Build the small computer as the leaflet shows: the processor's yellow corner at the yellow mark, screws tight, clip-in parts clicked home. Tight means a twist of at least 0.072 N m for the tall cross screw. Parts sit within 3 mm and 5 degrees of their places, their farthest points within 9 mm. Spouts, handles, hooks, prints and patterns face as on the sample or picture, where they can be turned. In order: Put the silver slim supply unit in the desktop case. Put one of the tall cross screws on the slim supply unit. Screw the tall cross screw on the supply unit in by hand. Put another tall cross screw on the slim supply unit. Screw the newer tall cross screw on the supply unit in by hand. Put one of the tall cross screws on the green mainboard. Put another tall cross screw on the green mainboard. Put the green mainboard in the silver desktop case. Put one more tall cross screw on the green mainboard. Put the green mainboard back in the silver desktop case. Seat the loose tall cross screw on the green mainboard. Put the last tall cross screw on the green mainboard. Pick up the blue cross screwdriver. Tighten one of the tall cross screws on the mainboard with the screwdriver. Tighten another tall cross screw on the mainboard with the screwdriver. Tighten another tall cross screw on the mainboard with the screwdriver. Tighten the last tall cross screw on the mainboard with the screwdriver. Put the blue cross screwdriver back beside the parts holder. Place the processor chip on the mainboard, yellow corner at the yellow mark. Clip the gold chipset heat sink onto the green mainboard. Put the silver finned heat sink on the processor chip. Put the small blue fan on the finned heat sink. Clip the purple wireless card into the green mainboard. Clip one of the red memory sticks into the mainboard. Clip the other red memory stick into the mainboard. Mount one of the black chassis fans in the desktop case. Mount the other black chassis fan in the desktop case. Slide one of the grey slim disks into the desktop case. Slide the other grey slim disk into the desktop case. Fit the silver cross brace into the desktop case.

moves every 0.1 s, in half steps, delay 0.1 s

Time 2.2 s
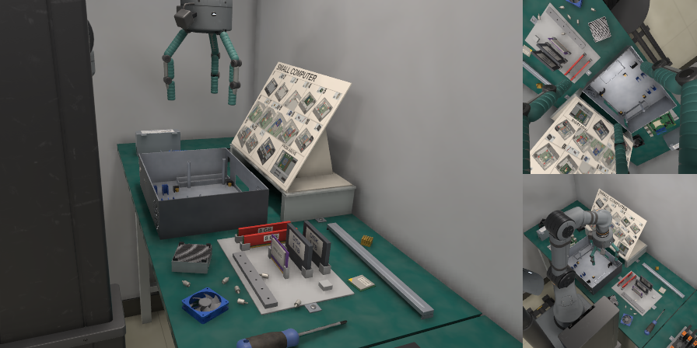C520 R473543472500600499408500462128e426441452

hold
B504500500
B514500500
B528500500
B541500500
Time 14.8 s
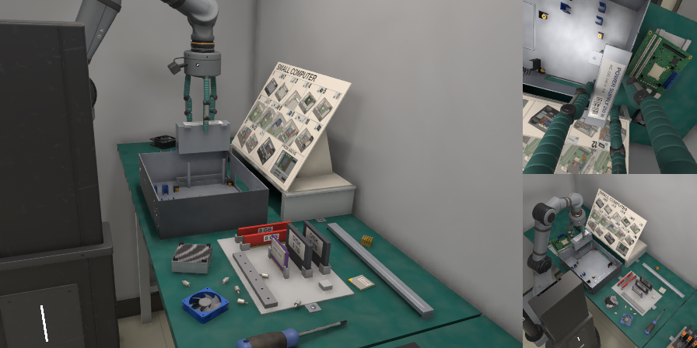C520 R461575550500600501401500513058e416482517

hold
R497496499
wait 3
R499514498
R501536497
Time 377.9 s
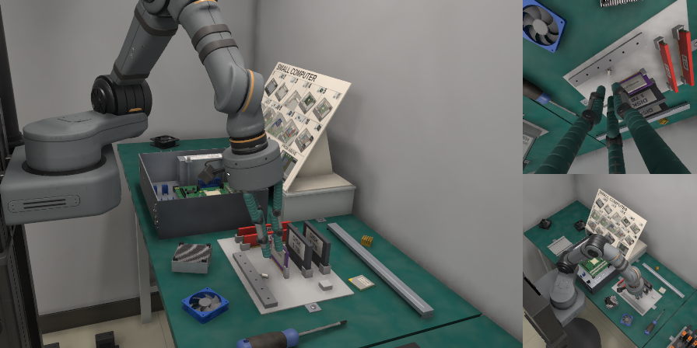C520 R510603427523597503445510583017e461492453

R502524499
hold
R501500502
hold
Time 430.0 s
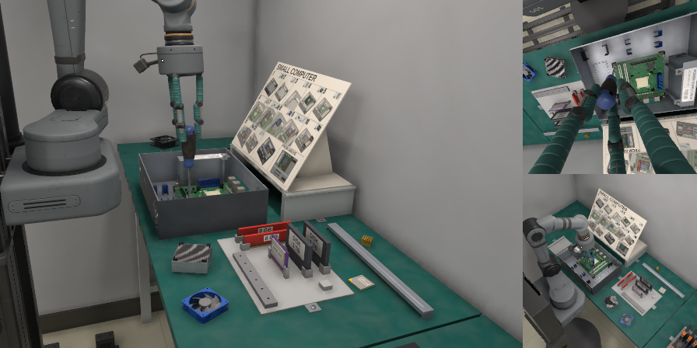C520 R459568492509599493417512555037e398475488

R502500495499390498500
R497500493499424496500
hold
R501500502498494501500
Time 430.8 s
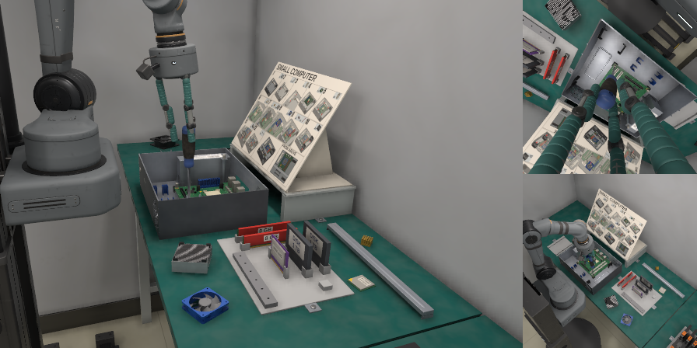C520 R459568491513599501402513483037e394475487

hold
R502508499
R500512500500508500500
R501510504501548502500
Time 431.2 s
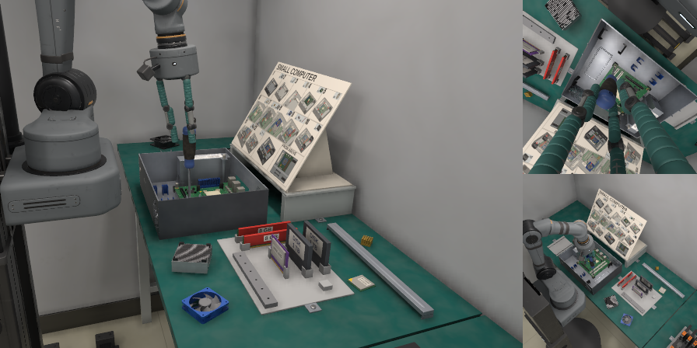C520 R459569491513599501402513483037e395475487

R500504506499590503500
R502502506499610503500
R501504504501616504500
R503504503501616504500
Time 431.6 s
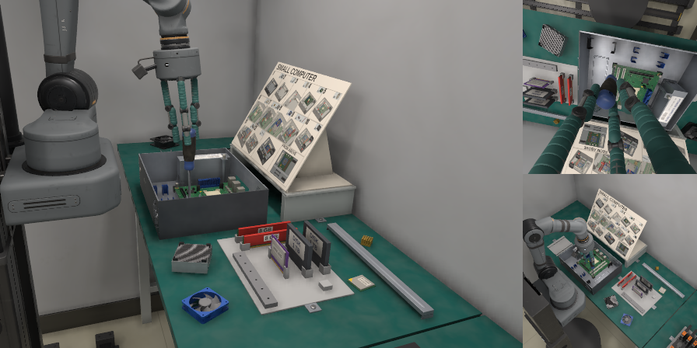C520 R459569492511599494407512536037e398475488

R505504502501616504500
R505504502500618504500
R504504500499618503500
R504504499501616502500
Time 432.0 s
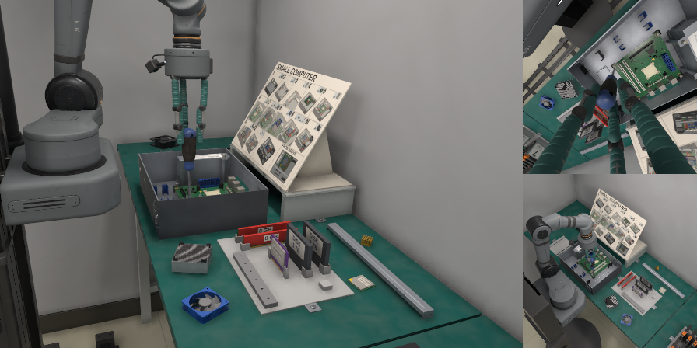C520 R460569493500599488466511593037e407475490

R505504496501616502500
R506504498500616504500
R506504498500616504500
R502504495499618503500
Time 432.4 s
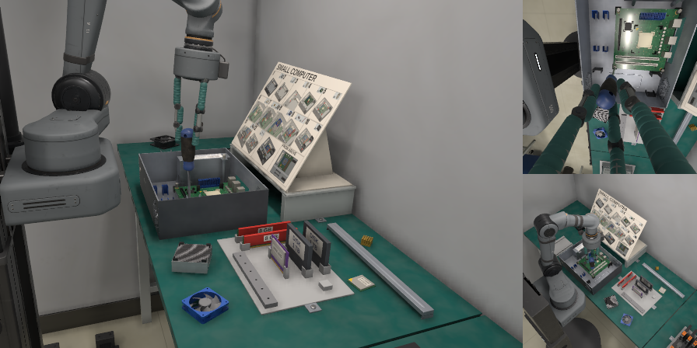C520 R461569492490599492548511587037e415476491

R501504493499618503500
R501504493499616503500
R500504494499616503500
R500504494499616503500
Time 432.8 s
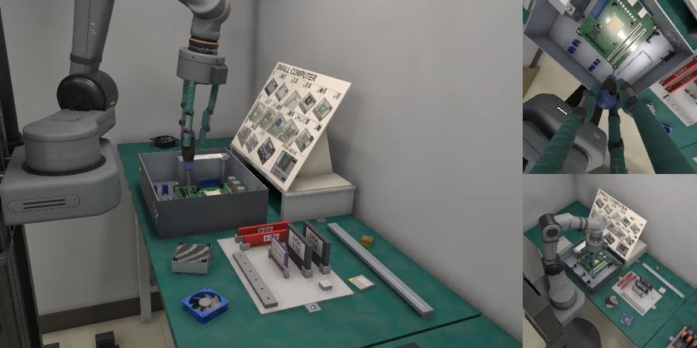C520 R462570491486599503597513521037e418476489

R498504494499618503500
R499502496497618503500
R497502497498616505500
R496502495500616504500e462500498
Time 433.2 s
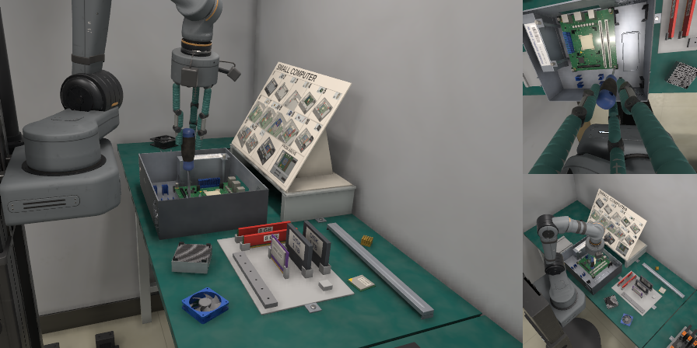C520 R461570490491599513579515441037e414475488

R496502495499608503500
R496502500498568501500
hold
R504502500499504503500
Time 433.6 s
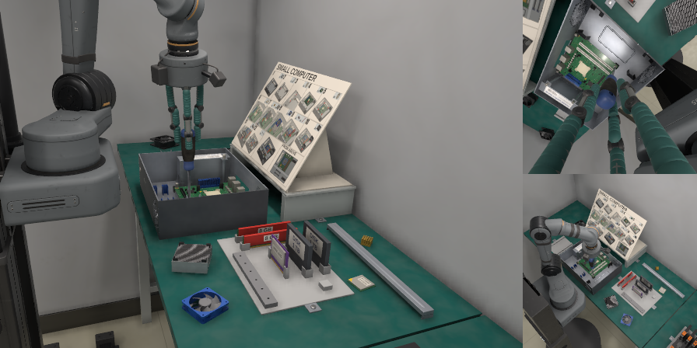C520 R460570490501599516520516403037e407475489

hold
hold
hold
R500494500
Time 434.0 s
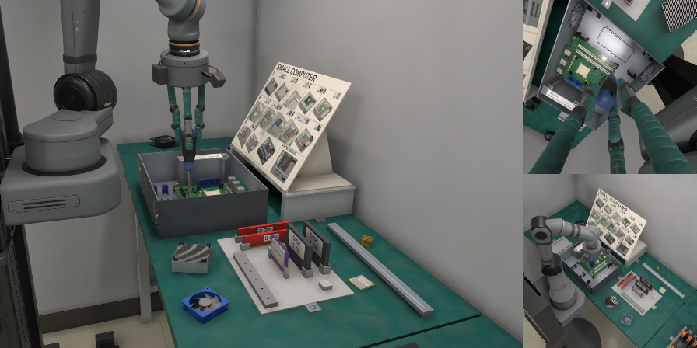C520 R461570490500599516518516403037e408475489

R500488500499490498500
R502488499499450498500
R504496500499408498500
R506502504501388497500
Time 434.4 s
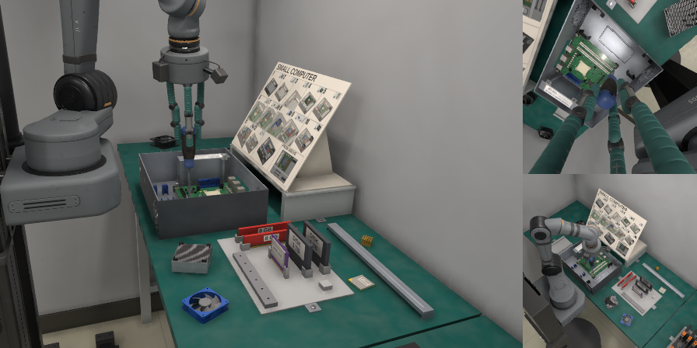C520 R461568490499599515533515407037e408475489

R504502505501386497500
R502498506501386497500
R502498506500384496500
R502500506503384497500
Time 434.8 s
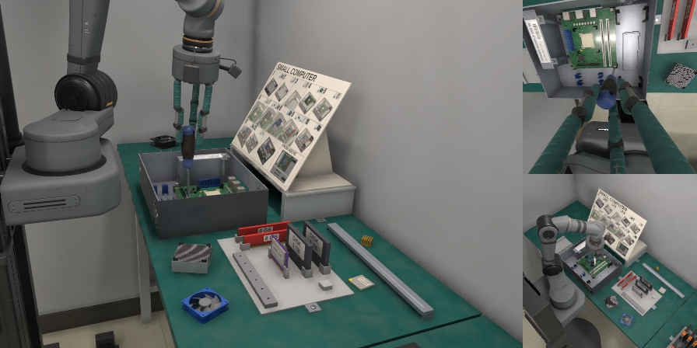C520 R462568490488599510591514462037e415476488

R500500506501384497500
R498500505501386497500
R496500506501386497500
R495500504501384497500
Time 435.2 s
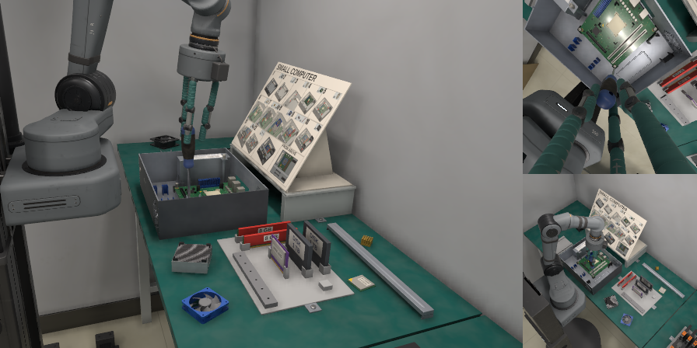C520 R462568491486599499589513544037e417476490

R495500504501384497500
R494500502501384497500
R494498502501386497500
R494498500501386497500
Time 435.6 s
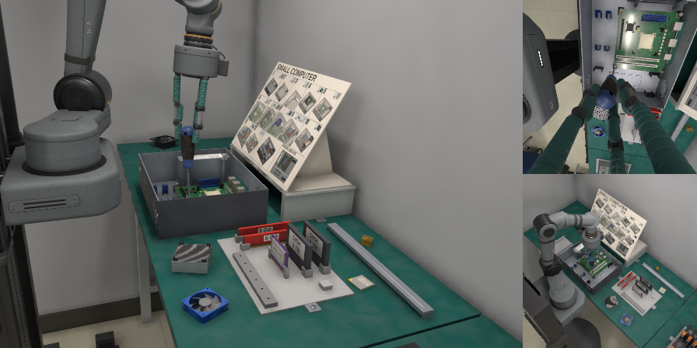C520 R461568492493599490524511596037e412476490

R496498500501384497500
R495500498501384497500
R497500497501386497500
R496498495501386497500
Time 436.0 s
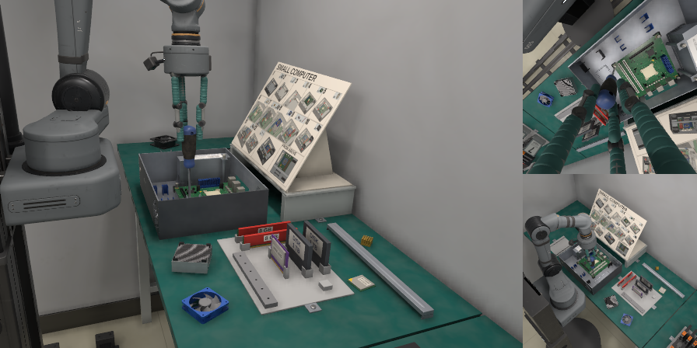C520 R460568492504599490443511582037e403475489

R498498494499384496500
R500498494499384496500e475498491
R500500494499392496500
R497500493499428496500
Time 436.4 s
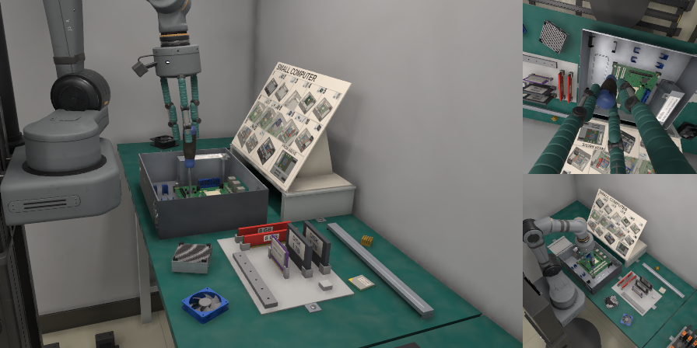C520 R459568492512599498402512513037e396475488

R501500497499472498500
R503500501
hold
hold
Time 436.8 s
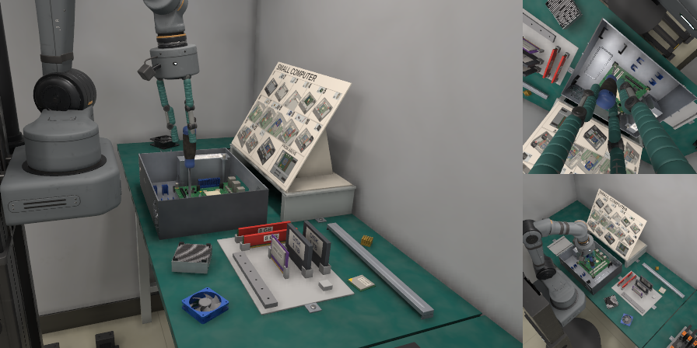C520 R459568491513599502403513482037e395475487

R497500499
R498504501
R498510501
R500512500500508500500
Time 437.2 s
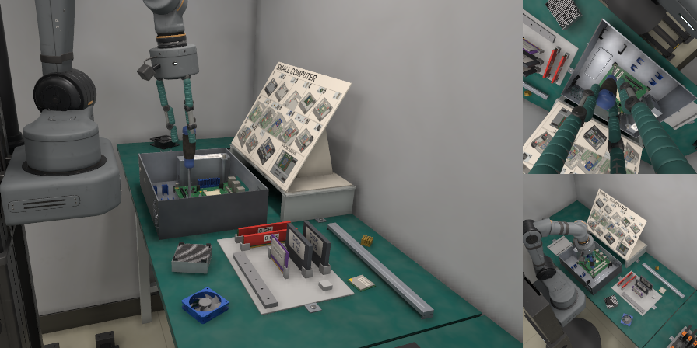C520 R459568491513599502403513482037e395475487

R501508502498546501500
R500504504499590503500
R502502506500612504500
R503504503500616504500
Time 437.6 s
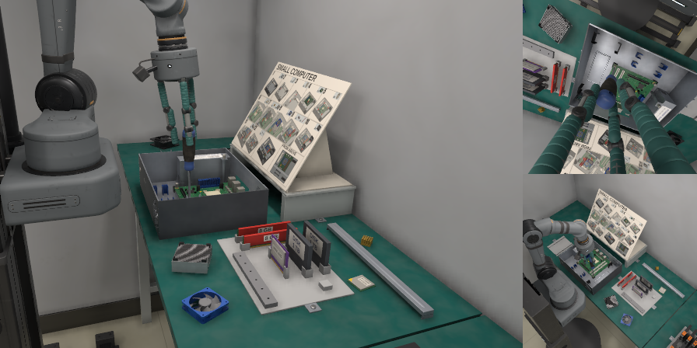C520 R459570491512599497402513515037e396475488

R503504503500616504500
R503504501501616504500
R504504500500616504500
R504504500500618504500
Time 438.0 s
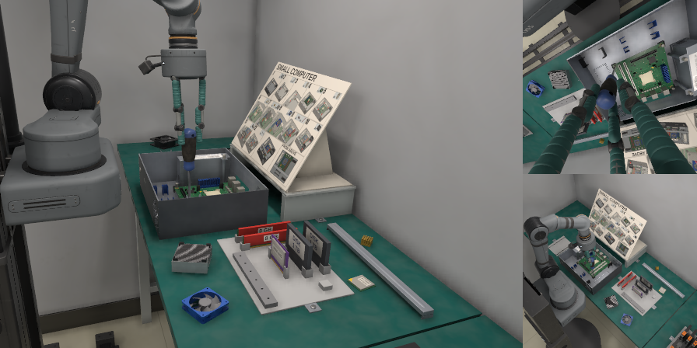C520 R460570492504599489446511584037e404475489

R504504499500618504500
R503504497500616504500
R503504497500616504500
R503504497500612504500
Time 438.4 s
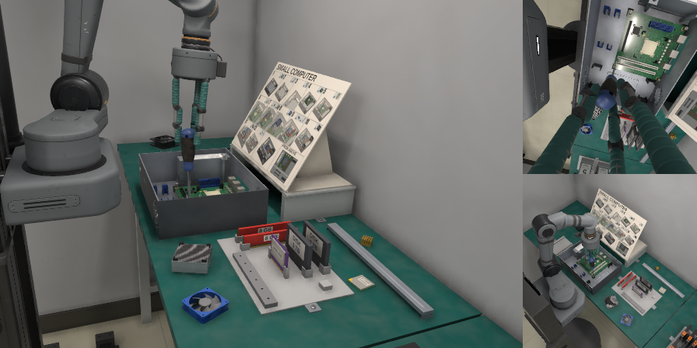C520 R461570492493599491528511595037e412476490

R501504497499586503500
R501504497499556503500
R499504498499542503500
R501504497499540503500
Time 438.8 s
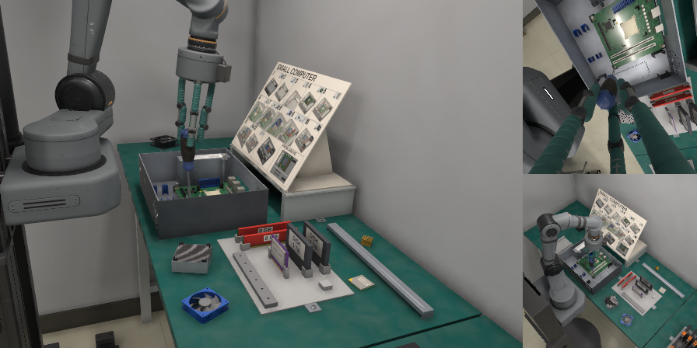C520 R462570492487599497579512560037e417476490

R501504497499540503500
R499504498498544501500
R499504496498570501500
R500504494499598503500
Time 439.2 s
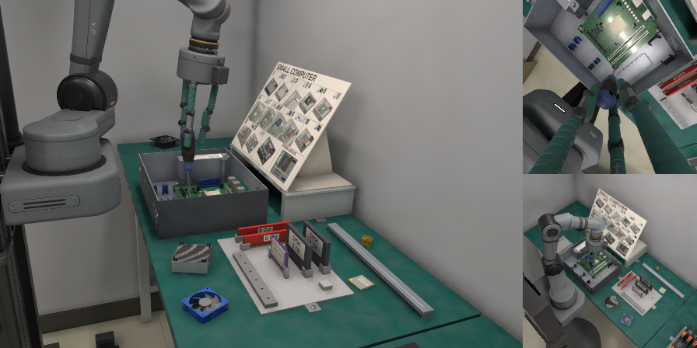C520 R462570491486599501593513533037e417476489

R501504491500614504500
R500504494500616504500
R498502494497616503500
R496502495497616503500e466500496
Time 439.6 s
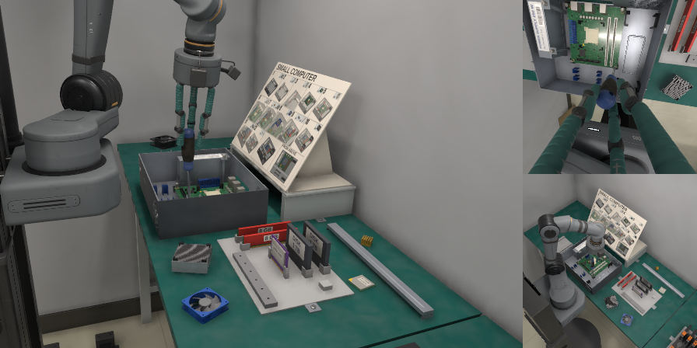C520 R462570490489599512590515458037e416475488

R496502495497618503500
R494502496497608503500
R497502499499568503500
R502502499499526503500
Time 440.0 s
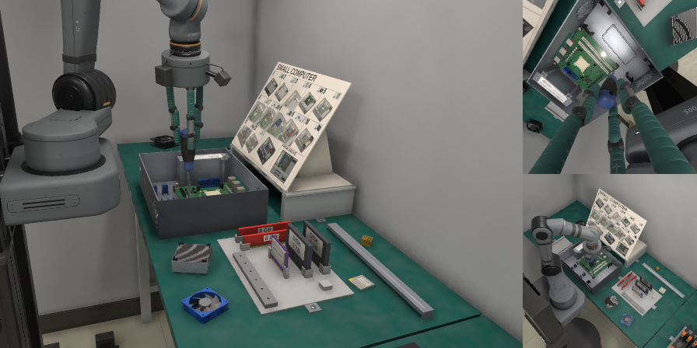C520 R460570490500599516529516405037e408475489

hold
hold
hold
R500494500
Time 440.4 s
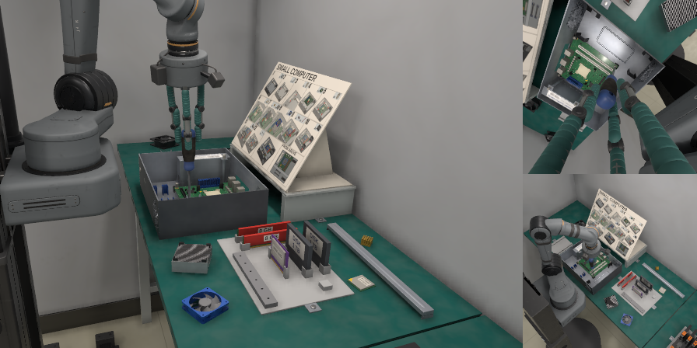C520 R460570490501599516517516403037e407475489

R500488500498490501500
R502488499499450498500
R504496500501408497500
R506500504501388497500
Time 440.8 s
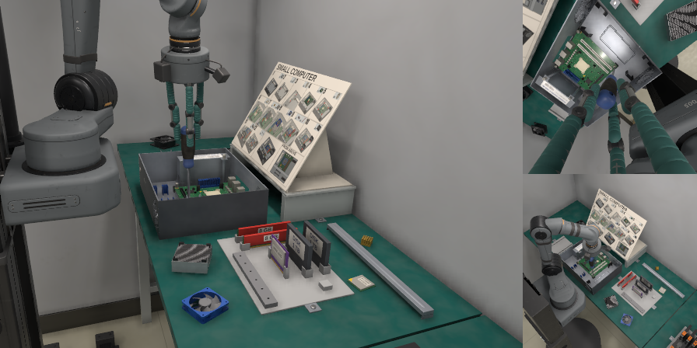C520 R461568489498599515540515410037e408475489

R507500506501386497500
R502500506500386496500
R500500506500384496500
R500500506501384497500
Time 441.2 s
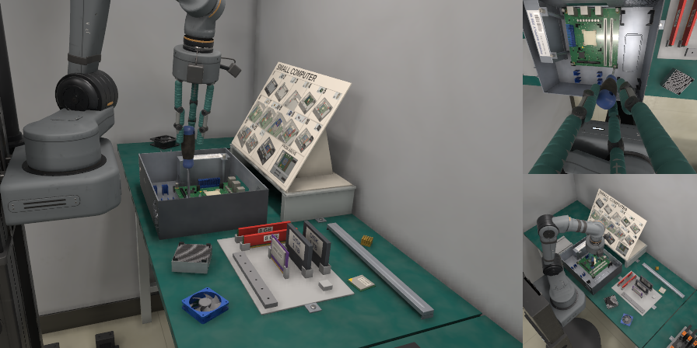C520 R462568490488599509595514471037e415476488

R500500506501386497500
R500500504501386497500
R498500505501384497500
R495500504501384497500
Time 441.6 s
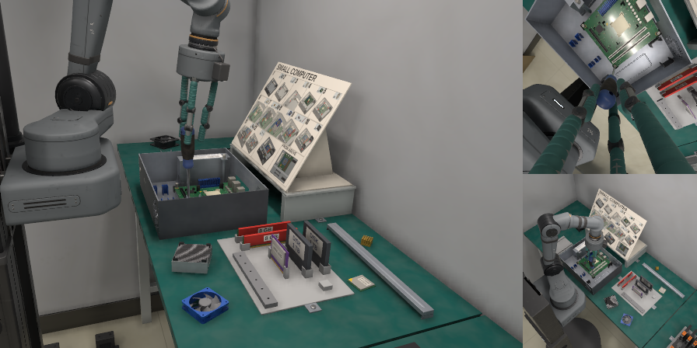C520 R462568491486599498584513552037e417476490

R495500504501384497500
R494500502501386497500
R494498502501386497500
R494498500501386497500
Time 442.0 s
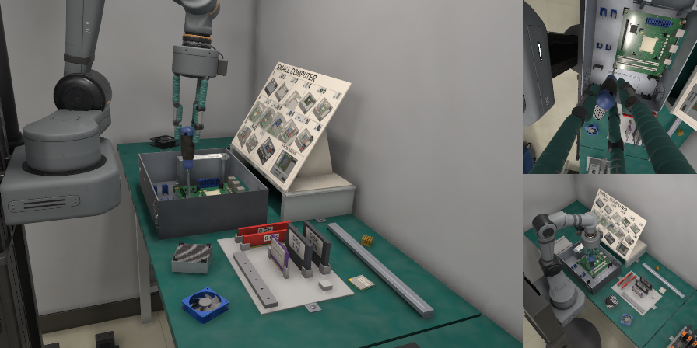C520 R461568492494599490516511598037e412476490

R496498500501384497500
R495500498501384497500
R495500498501384497500
R496498495501386497500
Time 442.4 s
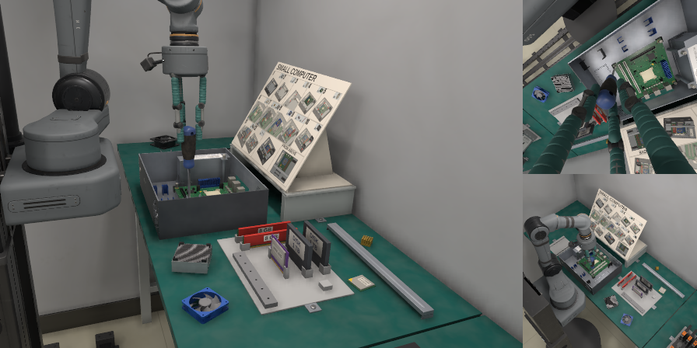C520 R460568492505599491436511576037e403475489

R498498494499386498500
R500500494499384496500e475500491
R500500494499390496500
R497498493499426496500
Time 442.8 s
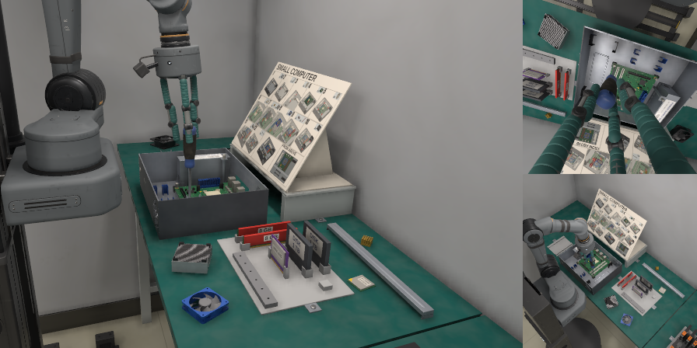C520 R459568492511599499401511506037e396475488

R501498497499472498500
R503502501498496501500
hold
hold
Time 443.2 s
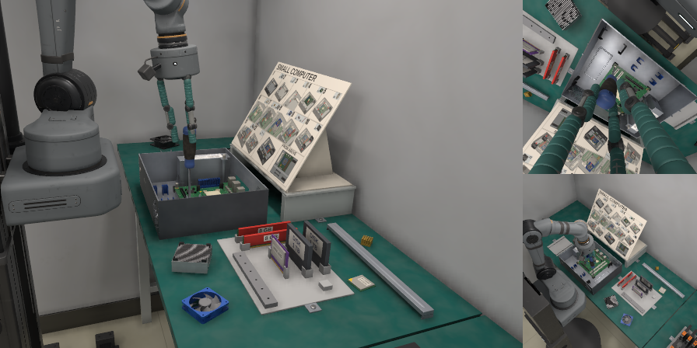C520 R459568491512599501402512483037e395475487

hold
hold
R501504502
R498508501
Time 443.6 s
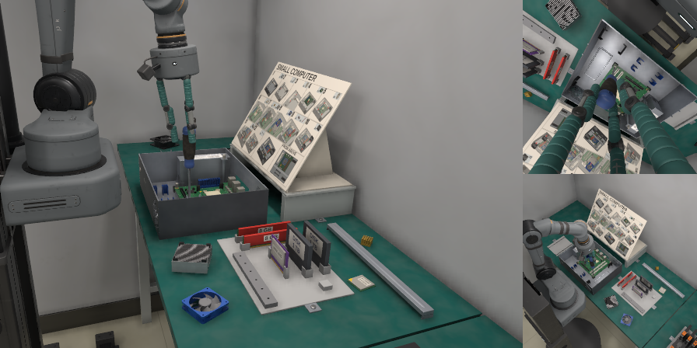C520 R459568491513599501402513483037e395475487

R498512501500508500500
R501508502501548502500
R500504506500590504500
R502502506500610504500
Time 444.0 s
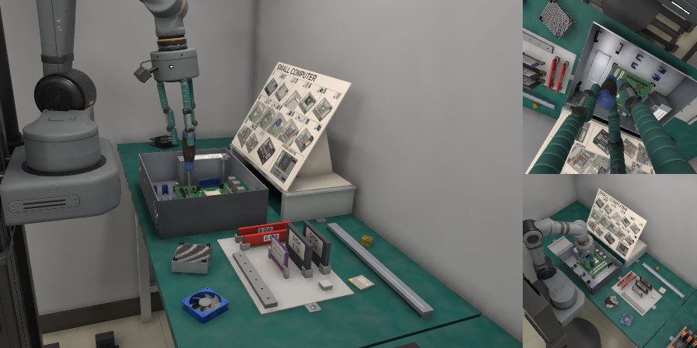C520 R459570491512599498401512506037e396475487

R501504504500614504500
R503504503501616504500
R503504503501616504500
R504504500500616504500
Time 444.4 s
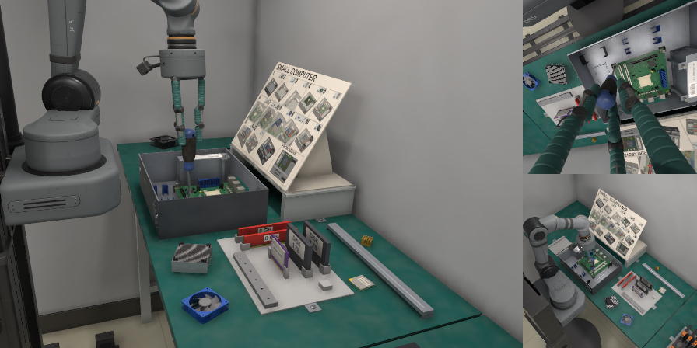C520 R460570492505599490438511578037e402475489

R504504500500616504500
R504504499500616504500
R504504499500612504500
R500500500500486500500
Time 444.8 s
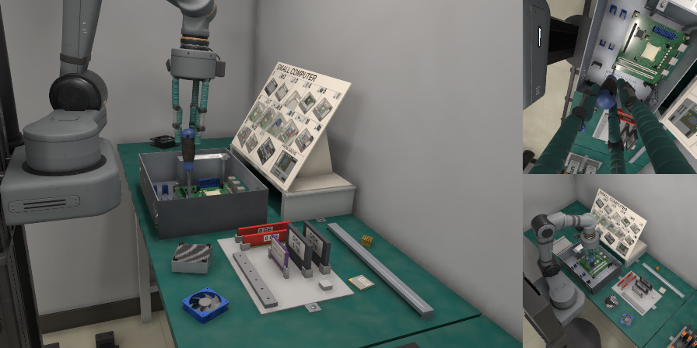C520 R461570492494599490517511598037e411476490

hold
hold
R500500500
hold
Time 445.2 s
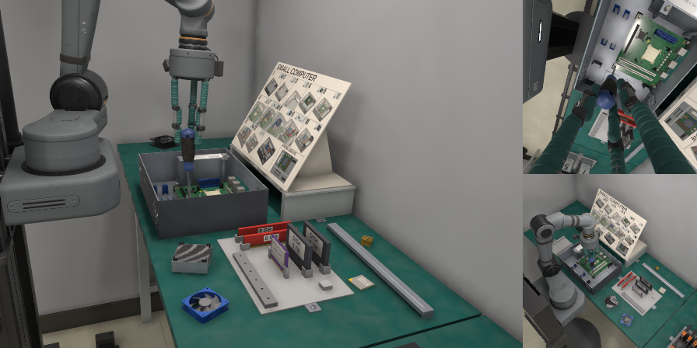C520 R461570492496599489501511599037e410476490

hold
hold
R500502500500504500500
R502502499500522500500
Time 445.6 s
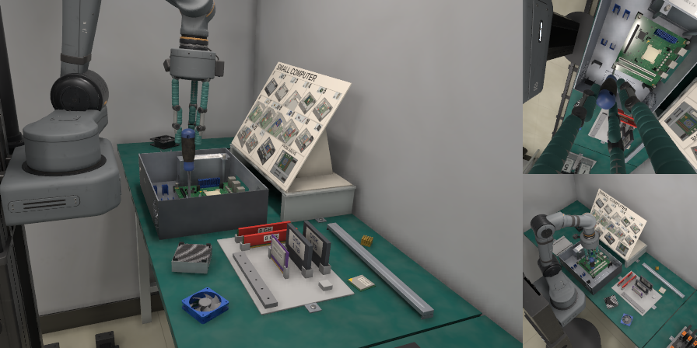C520 R461570492496599490501511599037e410476490

R502502499501538502500
R503502501501530502500
hold
R498502501500504500500
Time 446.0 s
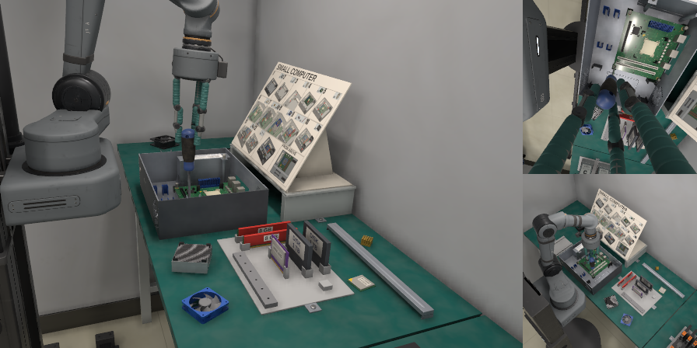C520 R461570492493599491519511598037e412476490

hold
hold
hold
hold
R500488500500500500500
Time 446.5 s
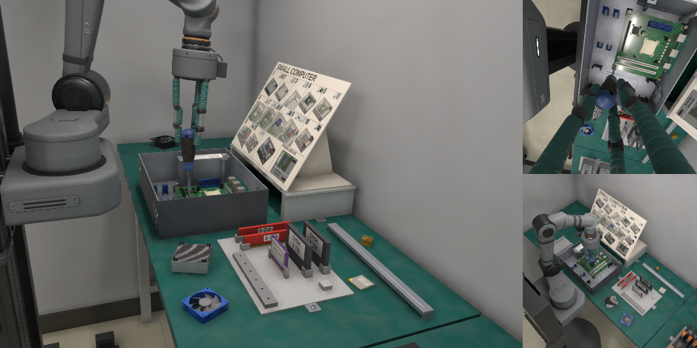C520 R461570492494599491520511597037e412476490

R500474500500498500500
R500470500503488501500
R499476503503478501500
R499478507504462500500
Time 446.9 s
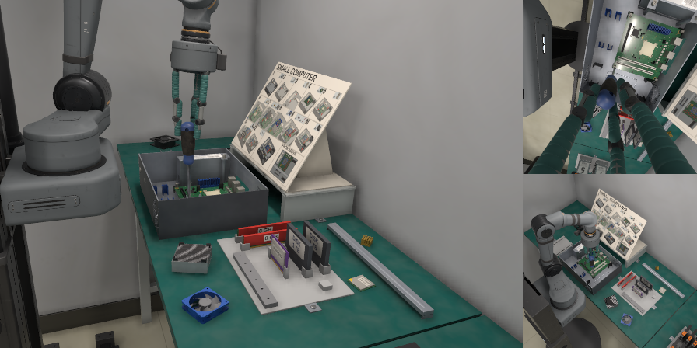C520 R461565492494599491514509599037e410476490

R494476513505446502500
R489478522507434501500
R488484529507428501500
R484492535509424501500
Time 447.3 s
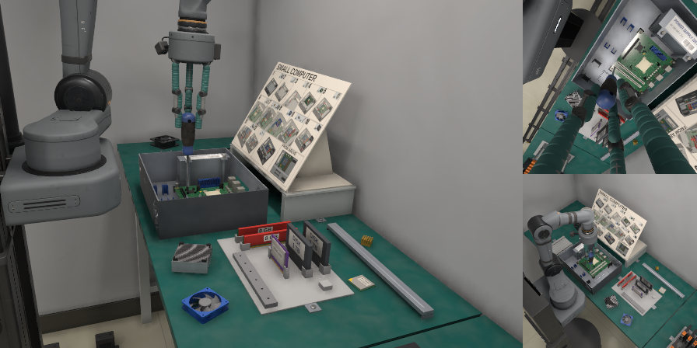C520 R459560496496600494472505596037e407475490

R484498536509422501500
R484502535508422499500
R482504535506422498500
R484506535506422498500
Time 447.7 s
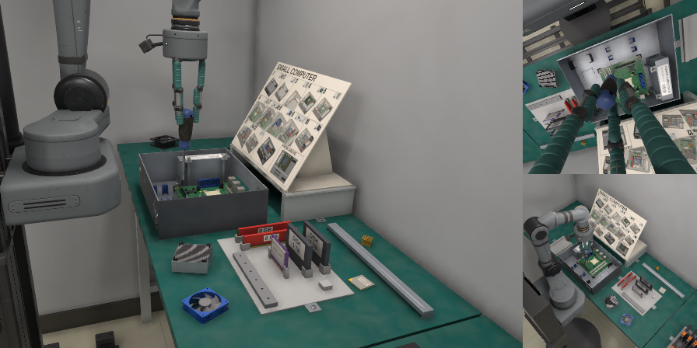C520 R456560503499600498425500566037e402475489

R484508535506422498500
R486508534505424496500
R486508534504424494500
R485510532504422494500
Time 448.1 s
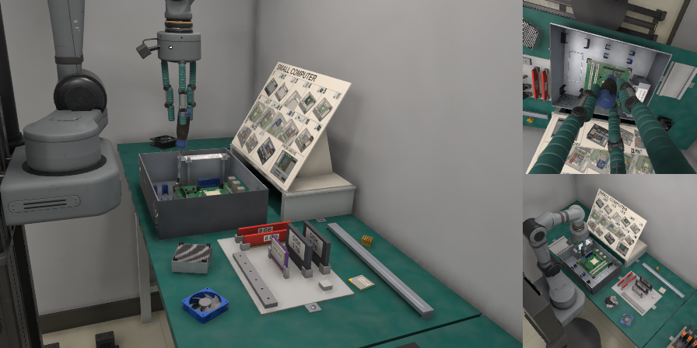C520 R453562511501600501401501514037e399475488

R485510532504422494500e484500502
R485508532504424494500
R482508531503424492500
R485510532503422490500
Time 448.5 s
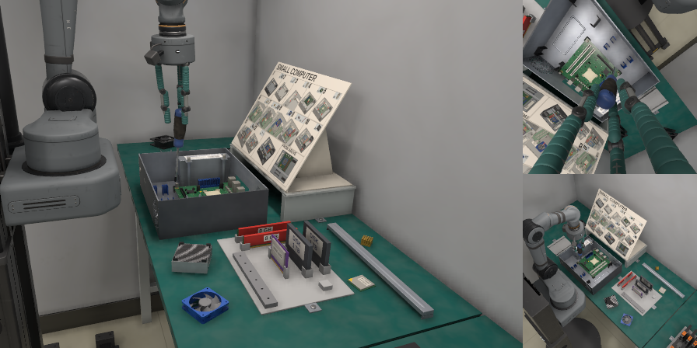C520 R449564518504600505409506458037e397475488

R487510533503424490500
R487508531500428489500
R487506527500436489500
R490506519501452493500
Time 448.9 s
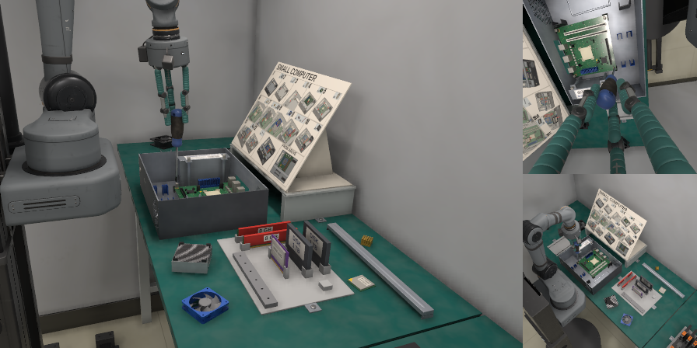C520 R446566524507599509446511417037e395475487

R494504513500470496500
R499502507499484498500
R499500503
hold
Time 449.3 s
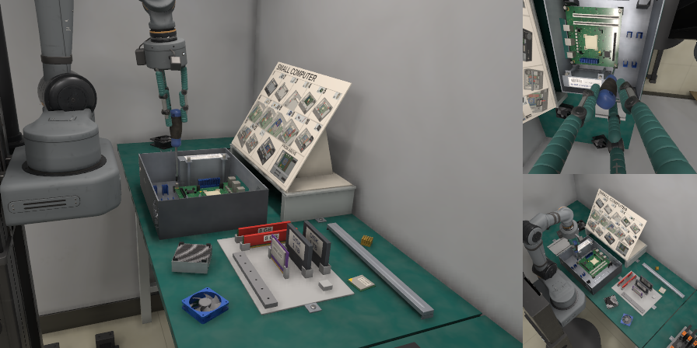C520 R445567527508599510464512407037e394475487

hold
hold
R500502500
R501506497
R501510497
